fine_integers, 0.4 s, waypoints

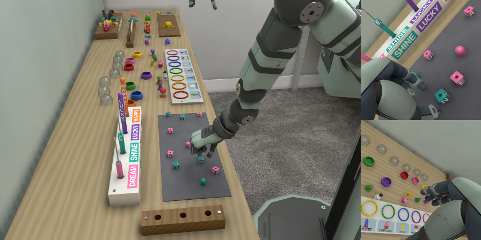R 546 -265 331, 0 0 -100, 97 -26 0, 81, tips 13 -10 103, 18 89 104, 3 90 105, -11 90 102. L 455 259 39, 2 -14 -99, -99 -17 0, 16, tips 13 -20 105, 12 -59 106, 6 -36 62, -9 -34 55. Base. Camera 361 940 600, 19 -82 -54, -98 -22 -1
54557,-26511,33075,24911,19124,-15,8060,1252,-1034,10329,1775,8898,10428,330,8962,10528,-1055,8989,10218,45513,25947,3898,23295,-19577,1684,1567,1257,-1960,10457,1244,-5925,10564,553,-3649,6232,-855,-3384,5514,0,0,0

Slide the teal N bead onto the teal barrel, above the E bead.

54571,-26534,33072,24780,19285,-24,8060,1251,-1032,10330,1776,8896,10428,329,8961,10529,-1056,8988,10219,45926,25015,1498,23087,-19792,1641,1670,1246,-1895,10458,1200,-5966,10532,471,-3680,6255,-856,-3411,5489,15,-5,-12
